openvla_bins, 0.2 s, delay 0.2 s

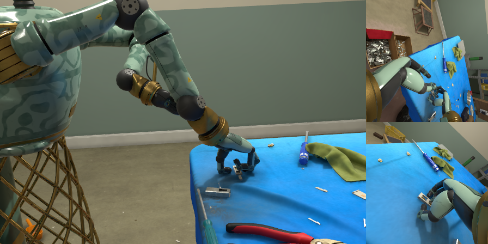R 117 112 875, 3 88 47, 100 -7 6, 12, tips 14 22 90, 14 57 91, 5 36 62. L 34 -30 972, 68 20 -71, -52 -54 -65, 8, tips 13 -25 104, 13 -53 105, 5 -36 62. Camera 381, -5 -95 -31

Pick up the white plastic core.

128 128 128 128 128 128 16 128 128 128 129 126 128 128 128 128 128 128 128 128 128 128 24 128 128 128 128 128 128 128 128 128
